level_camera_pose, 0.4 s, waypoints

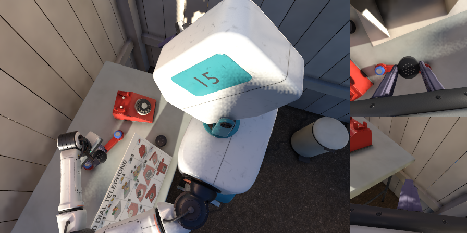R -91 943 790, -87 49 -9, -24 -25 94, 0. L -340 900 162, 0 100 0, -54 0 -84, 56. Base. Camera 1058, -1 93 36, 100 1 0
R477736447413549491476475594000 L415725291500600500446500416056 B500500500

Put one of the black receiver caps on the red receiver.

R477736448413549491476475594000 L415725291500600500446500416046 B504500553
